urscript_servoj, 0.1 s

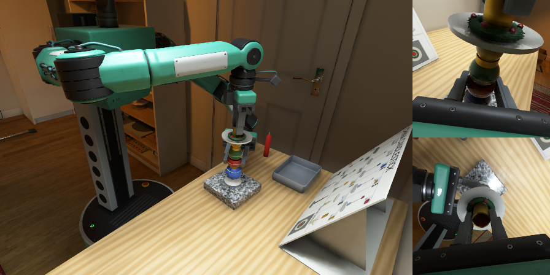R joints 97 23 -90 79 -84 95 -167, 672 -99 234, -1 0 -100, 67 -74 0, 28. L joints 56 22 -67 84 101 -30 -45, 673 -100 118, 25 -92 -30, -97 -26 0, 45. Torso joints 609. Base. Camera 911 -691 541, -44 76 -48, 86 51 2
servoj([1.6937, 0.4087, -1.5644, 1.3711, -1.4705, 1.6530, -2.9091]) # right
rq_move(189) # right
servoj([0.9831, 0.3831, -1.1736, 1.4659, 1.7553, -0.5194, -0.7838]) # left
rq_move(151) # left
set_torso([0.609])
set_base([0.000, 0.000, 0.0000])

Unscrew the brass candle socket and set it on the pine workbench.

servoj([1.6926, 0.4090, -1.5651, 1.3696, -1.4706, 1.6525, -2.9023]) # right
rq_move(138) # right
rq_move(174) # left
set_base([0.000, 0.000, 0.0003])
